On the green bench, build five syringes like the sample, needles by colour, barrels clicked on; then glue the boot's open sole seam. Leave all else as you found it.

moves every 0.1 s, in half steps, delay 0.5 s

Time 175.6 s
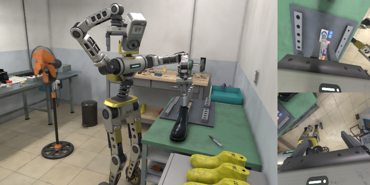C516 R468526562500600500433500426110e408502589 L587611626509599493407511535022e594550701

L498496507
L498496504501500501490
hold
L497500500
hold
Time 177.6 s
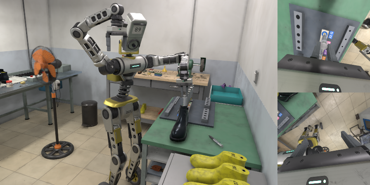C516 R468526562500600500433500426110e408501589 L588611626510599493407512535022e594550701

hold
L501498499
L501496499
L500476500
L500454500
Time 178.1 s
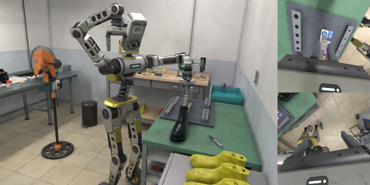C516 R468526562500600500433500426110e408502589 L590612625502600499406502535028e595551697

L500444500e494468500
L500448500e494470500
L500468500e497486500
L500490500
hold
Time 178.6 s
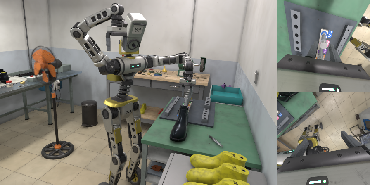C516 R468526562500600500433500426110e408502589 L590609625501600500406501535038e595550697

L500500500
hold
B500500495
B500500488
B500500479
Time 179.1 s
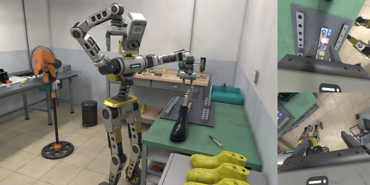C516 R468526562500600500433500426110e408501589 L590599625501600499406501535038e594545697

B500500470
R497500500 L499500499 B500500461
B500500454
B500500447
B500500440
B500500434
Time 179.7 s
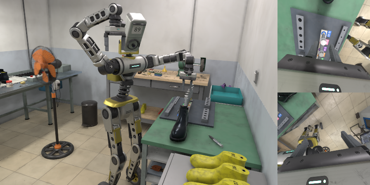C516 R465526562500600500431500428110e406501591 L589599621501600499408501538038e595545693

L499500499 B500500429
L499500499500502500500 B500500425
B500500422
R499500501 B500500420
B500500418
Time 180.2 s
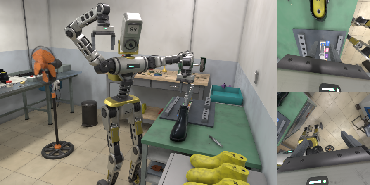C516 R446526566500600500419500442110e394502605 L579599601501600499416501554038e598545670

B500500418
B500500418
B500500420
B500500422
B500500426
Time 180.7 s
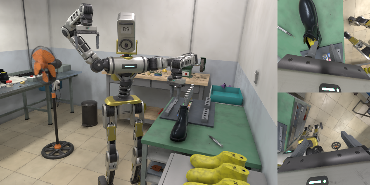C516 R420526577500600500406500467110e381502630 L557599573500600499435501576038e595545635

B500500430
B500500435
B500500441
R501500499 B500500448
B500500455
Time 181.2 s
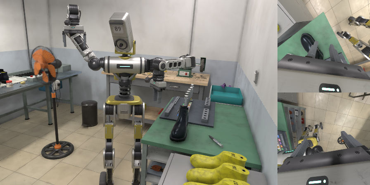C516 R397526598500600500400500497110e375502660 L526599553500600499461501592038e581545600

B500500462
L503500500 B500500471
L503500500500498500500 B500500480
R501500499 B500500488
L501500499 B502500496
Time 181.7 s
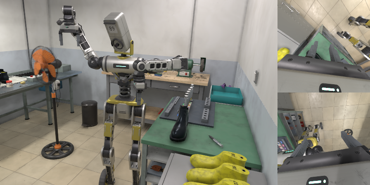C516 R384526618500600500402500521110e377502683 L499599543500600499484501599038e563545576

B509500500
R500500497 B521500500
B534500500
B545500500
B554500499
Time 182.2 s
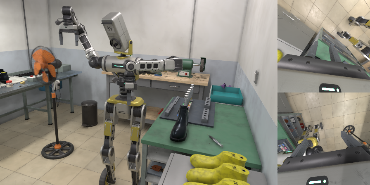C516 R380526627500600500405500530110e380502693 L487599542500600499493501600038e555545568

B560500499
B563500499
B564500500
B563500500
B559500499
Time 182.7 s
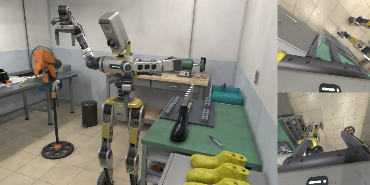C516 R376526614500600500405500530110e376502680 L483599529500600499493501600038e551545555

B553500499
B544500500
B533500500
B521500500
B509500500
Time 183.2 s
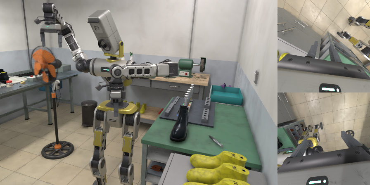C516 R365526582500600500405500531110e365502648 L473599496500600499494501600038e540545523

hold
hold
L507500502500494500492 B501500500
L514502504500486500500
L527504506499476501500
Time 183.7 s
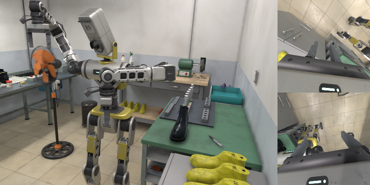C516 R359527561500600500405500531110e359501627 L466599475500600499494501600038e533545502

L538506512496470501500
L543506515496464501500
L543506515497462500500
L543506512497462500500
L543506512497462500500
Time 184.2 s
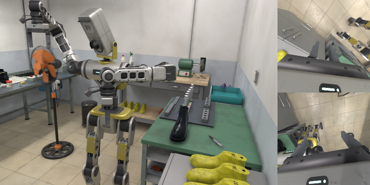C516 R358526561500600500405500531110e359502627 L467599476500600499489501599030e534545502

L545506514497462503500
L545506514497462503500
L545504514497462500500
L543504512497462500500
L542506514497464500500
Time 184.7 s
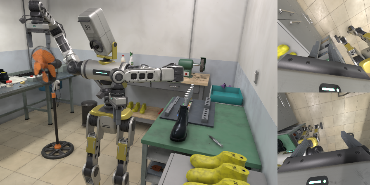C516 R358526561500600500405500531110e359502626 L478601479500600496458504590030e545547508

L543506515497464500500
L545506514497462500500
L545506514496462501500
L545506514497462503500
L545506514499462501500
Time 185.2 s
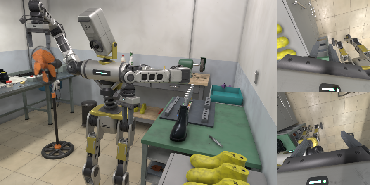C516 R358526561500600500405500531110e359502626 L490602482501600493428506569030e555550516

L545506514497462500500
L545506514497462500500
L545506514497464500500
L543506515496464501500
L543504515496462501500
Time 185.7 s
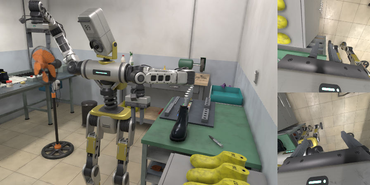C516 R358526561500600500405500531110e359502626 L502604486502599490409506540030e564555526

L545504514497462500500
L545506514497462500500
L545506514497462500500
L545506514499462501500e510520542
L545506514497462503500e508526541
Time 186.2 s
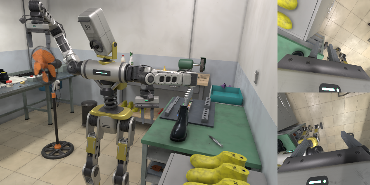C516 R358526561500600500405500531110e359502626 L514606490505599488400506506030e570559537

L545506514496462501500e508524541
L543506515497464500500
L543506515497464500500
L545504514497462500500
L545506514497462500500
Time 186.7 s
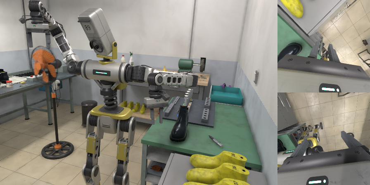C516 R358526561500600500405500531110e359502626 L526607494509599488405505470030e574564548

L543506515497462500500
L543506515497462500500
L544506517497462500500
L544506517499462499500e500500530
L542504514501466499500e502488523
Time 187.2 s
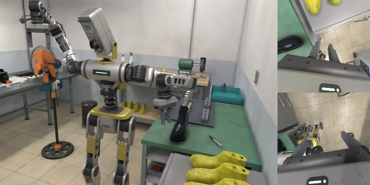C516 R358526561500600500405500531110e359501627 L538608498512599489421502438030e576569559

L526502509501480499500e502484514
L508502503501492499500e501496504
L500500500
hold
L503500500500498500500
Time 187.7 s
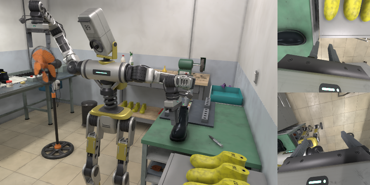C516 R358526561500600500405500531110e359501627 L550610502516598491448501414030e576571568

L518502508500484500500e501488513
L536504513500470497500e500484518
L544506517502464496500e500484518
L544506517503462497500e501482516
L544506517503462497500e501482516
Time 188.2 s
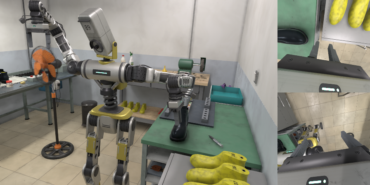C516 R358526561500600500405500531110e359501627 L553610503517598494457502410030e576569570

L543506518502462496500
L543506518502462496500e499486511
L543506518503462497500e500482508
L543504515503462497500
L543504515502464496500
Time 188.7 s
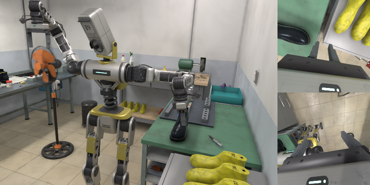C516 R358526561500600500405500531110e359502627 L562612506519598500481503402030e576566574

L543506518502464496500
L543506518501462499500
L542506516501462499500e499484501
L542506516502462496500
L542506516502462496500
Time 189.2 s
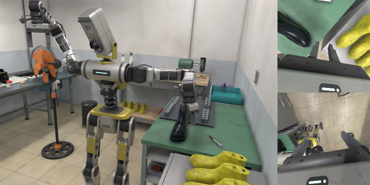C516 R358526561500600500405500531110e359501626 L574613511521597509517506402030e576562576

L541508519503462497500
L540510518503464497500
L539512516502464496500
L539512516502462496500
L537514518503462497500
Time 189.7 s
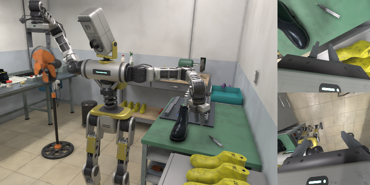C516 R359526561500600500405500531110e358501627 L586615515518597518550506414030e576559577

L537518518503462497500e500508494
L534522517502462496500
L534522517502462496500
L533524519502464496500
L532528517502464496500
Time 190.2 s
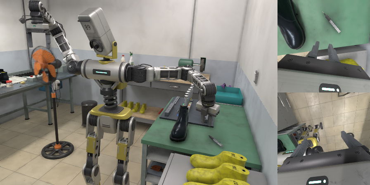C516 R358526561500600500405500531110e358501627 L597617520513596525578506437030e576559576

L529530517503462497500
L526530517501462499500
Re499500501 L523532517502464496500e501514486
L523534517502464496500
L522534515502462496500
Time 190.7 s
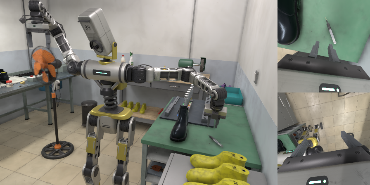C516 R358526561500600500405500531110e359502626 L606623525506595531595504468030e576560574

L518536514501464499500
L515540511501468499500
L511540506500480497500
L505536503
L501522501
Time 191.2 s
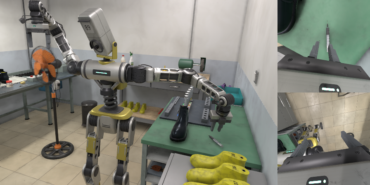C516 R358526561500600500405500531110e358502626 L613632529497594533600502503030e576562569

hold
hold
hold
hold
L504520504
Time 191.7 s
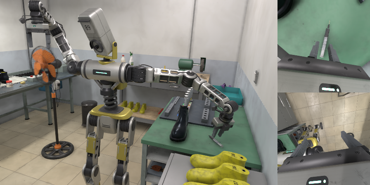C516 R359526561500600500405500531110e358502626 L617642532491594533596500526030e576564564

L508538509e499518484
L505540506
L501532501
L500516500
L501504499
hold
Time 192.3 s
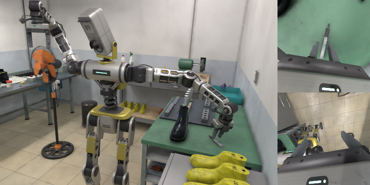C516 R358526561500600500405500531110e358502626 L617645532491594533597500526030e576565563

hold
L500500500500500500479
hold
hold
hold
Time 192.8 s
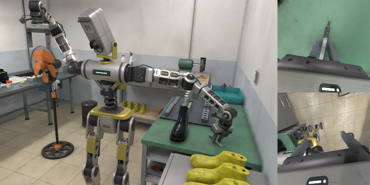C516 R358526561500600500405500531110e358502626 L618651533491594533597500526030e576568559

L500498500
L499484501
L496470501500502500500
L488462505500514500500
L478462506499526501500
L468468510499534501500
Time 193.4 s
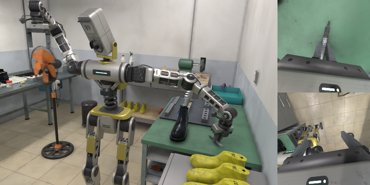C516 R358526561500600500405500531110e358502626 L618651533491594533597500526016e576568559

L461472511499538501500
L458474510499538501500e496486555
L457476512499538501500e494492554
L458478510497538503500
L458478510497538503500
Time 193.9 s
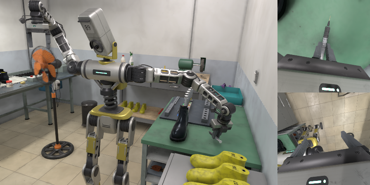C516 R358526561500600500405500531110e359502626 L615644534494594533599500516016e576564567

L456478510499538501500
L456476510499538501500
L457476509499536501500
L457478509499536501500
L457478509499538501500e485492537
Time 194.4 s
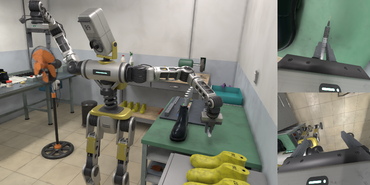C516 R359526561500600500405500531110e358501626 L605637537505595531598501480016e575560582

L457476509499538501500
L459476508499536501500
L464478505499534501500
L485486498499526501500
L505496493499518501500
